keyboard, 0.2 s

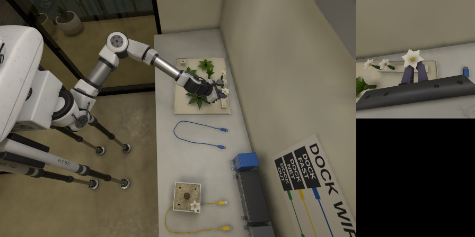R 201 797 514, 76 63 14, 17 1 -98, 11. Base. Camera 906, -5 90 43, 100 5 0

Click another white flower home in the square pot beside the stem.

> a15 r14 s44 e6 x11
